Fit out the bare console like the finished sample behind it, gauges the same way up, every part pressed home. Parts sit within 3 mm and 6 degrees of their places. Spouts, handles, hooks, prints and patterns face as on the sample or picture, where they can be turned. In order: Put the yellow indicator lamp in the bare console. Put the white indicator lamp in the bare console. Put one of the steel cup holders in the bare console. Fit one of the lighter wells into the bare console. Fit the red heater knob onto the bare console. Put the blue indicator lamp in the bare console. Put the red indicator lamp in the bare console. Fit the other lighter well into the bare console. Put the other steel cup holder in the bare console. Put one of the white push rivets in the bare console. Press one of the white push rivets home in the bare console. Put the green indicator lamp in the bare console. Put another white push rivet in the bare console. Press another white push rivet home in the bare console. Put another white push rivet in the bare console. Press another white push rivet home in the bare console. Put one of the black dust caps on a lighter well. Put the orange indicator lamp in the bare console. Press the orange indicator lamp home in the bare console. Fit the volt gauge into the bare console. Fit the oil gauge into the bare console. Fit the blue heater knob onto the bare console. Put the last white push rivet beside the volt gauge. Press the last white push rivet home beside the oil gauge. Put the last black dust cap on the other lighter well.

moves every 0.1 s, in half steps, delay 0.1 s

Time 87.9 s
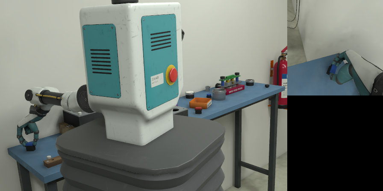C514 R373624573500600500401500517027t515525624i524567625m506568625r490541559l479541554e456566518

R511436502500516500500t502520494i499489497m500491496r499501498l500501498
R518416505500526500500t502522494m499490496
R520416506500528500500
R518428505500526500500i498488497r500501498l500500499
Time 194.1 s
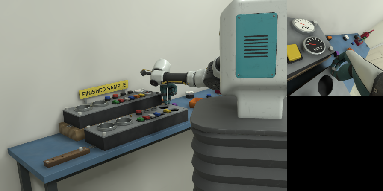C514 R522614665500600500533500594006t514535625i524557625m506557625r490543556l478542551e570567582

Rt500498500i500502500m500502500
Rt500496500i500505500m500504500
Rt501493500i500508500m500508500r500499502l500499501
Ri499508500m500508500r500498504l501498505
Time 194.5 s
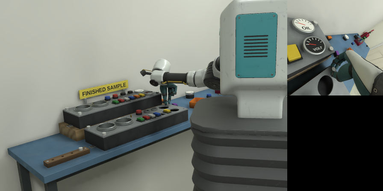C514 R522614665500600500533500594015t514531625i525561625m506561625r490543556l478542551e570567582

Rt501497499i499504500m500504500r500499503l500499504
Rr500499506l501498504
R501490497l500499504
R501476497m501500500r500499505l501499504
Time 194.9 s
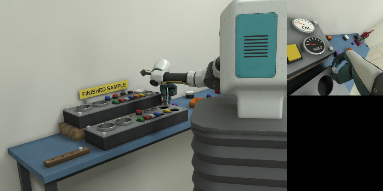C514 R522614665500600500533500594022t515528624i524565625m506565625r490541563l478539556e570567582

R506472506
R512480518t500500501r500500502
R514492522r500500501l500500501
R509504513
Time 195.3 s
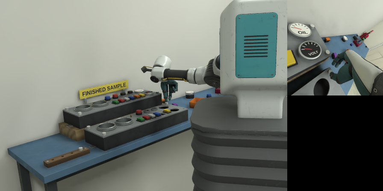C514 R524611669500600500533500594022t515528624i524565625m507565625r490540566l479539559e570564584

R505514504
R502520499
R501524494
R503530493
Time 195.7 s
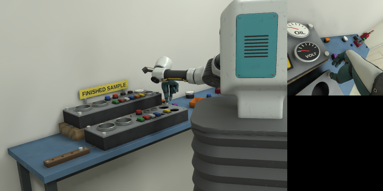C514 R524612670500600500533500595022t514528624i524565625m507565625r490540566l478539559e569564584

R502534496
R502534496499502498500t501500500
hold
hold
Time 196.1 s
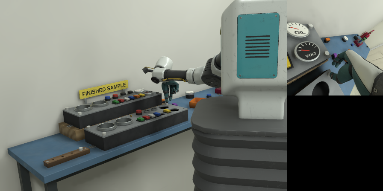C514 R524612670499600500533500594023t514528624i524565625m507565625r490540566l478539559e568564584

hold
R502518496
R502504496
R500478496t501501501
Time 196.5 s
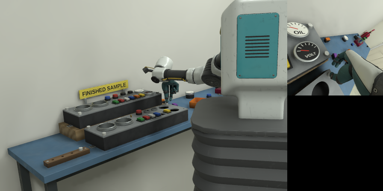C514 R524612670499600499533501594023t515527624i524565625m507565625r490540566l478539559e569564584

R496452486t501495501i500507500m500507500
R482442464t500494500
R465452439
R456466424
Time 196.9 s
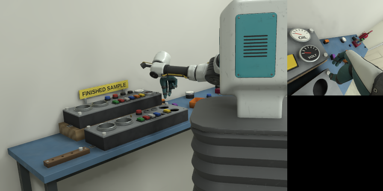C514 R520603664500600500533500594034t515523625i524572625m507572625r490540566l478539559e573563585

R448476417
R445486414t500499500
R446488416
R446490416
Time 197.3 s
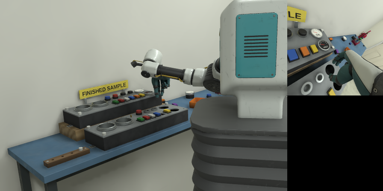C514 R509600645500600500533500594036t515522624i524572625m507572625r490540566l478539559e567571578

R449490421
R456490428
R466492443
R478494462
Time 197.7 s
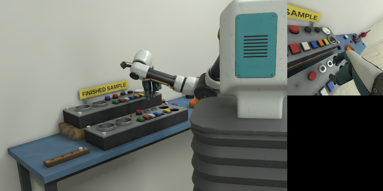C514 R499598630500600500533500594036t515521624i524572625m507572625r490540566l478539559e557577569

R488496477
R495496489
hold
hold
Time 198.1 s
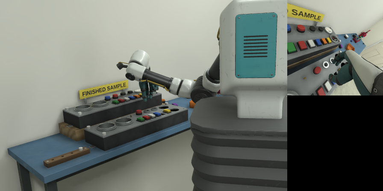C514 R497598627500600500533500594036t515521624i524572625m507572625r490540566l478539559e555578566

R501498497
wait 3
B499498500
B498496500
B497494500
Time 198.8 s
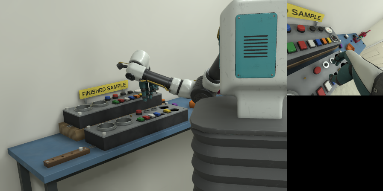C514 R497598628500600500533500594036t515521624i524572625m507572625r490540566l478539559e556578567

B496491500
B495489500
B494487500
B494486500
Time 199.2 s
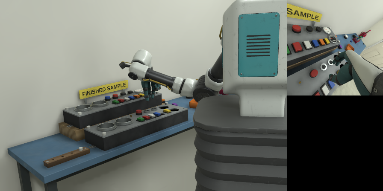C514 R501598632500600500533500594036t515521624i524572625m507572625r490540566l478539559e559578571

B493484500
B492481500
B491479500
B490478500
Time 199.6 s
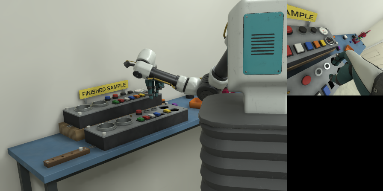C514 R506598639500600500533500594036t515521624i524572625m507572625r490540566l478539559e564578578

B489476500
B488474500
B487473500
B487471500
